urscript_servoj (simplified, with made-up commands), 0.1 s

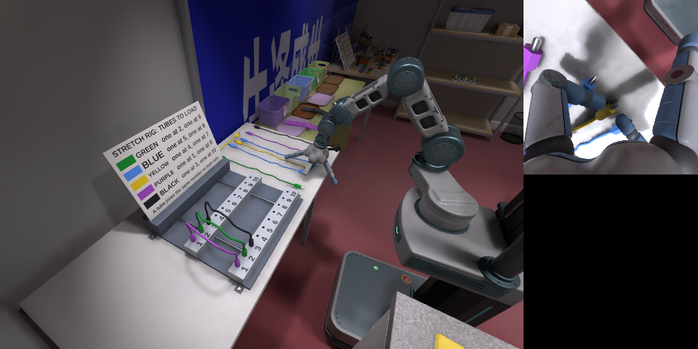R joints 69 -70 35 109 1 26 -83, 537 -157 793, 16 -2 -99, 12 99 0, 27, tips 0 -23 127, 124 0 138, 0 23 127, -124 0 138. Torso joints 559. Base. Camera 384 711 1515, 31 -69 -66, -91 -42 1
servoj([1.2032, -1.2178, 0.6179, 1.9086, 0.0261, 0.4554, -1.4490])
rq_move(212)
set_thumb([0.000, -0.023, 0.127])
set_index([0.124, 0.000, 0.138])
set_middle([0.000, 0.023, 0.127])
set_ring([-0.124, 0.000, 0.138])
set_torso([0.559])
set_base([0.000, 0.000, 0.0000])

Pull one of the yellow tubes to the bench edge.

servoj([1.1893, -1.1987, 0.6346, 1.8817, 0.0252, 0.4639, -1.4542])
set_index([0.125, 0.000, 0.138])
set_middle([0.000, 0.023, 0.128])
set_base([0.000, 0.000, 0.0001])
